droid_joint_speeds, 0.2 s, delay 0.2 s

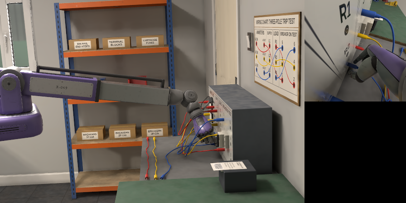R joints 8 80 287 -36 -66 124, 871 -217 869, 49 -1 -87, -33 -93 -18, 9, tips 15 27 122, 15 68 123, 7 34 84, -8 31 78, -18 32 69. Torso joints 697. Base. Camera 26 -1797 1391, 33 93 -18, 94 -34 -5

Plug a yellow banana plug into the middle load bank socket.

[-0.03, 0.04, -0.259, 0.07, 0.30, -0.44, 0.90, 0.000, 0.000, 0.000, 0.000, 0.000, 0.000, 0.000, 0.000, 0.000, 0.000, 0.000, 0.000, 0.000, 0.000, 0.000, 0.000, 0.000, 0.000, 0.00]
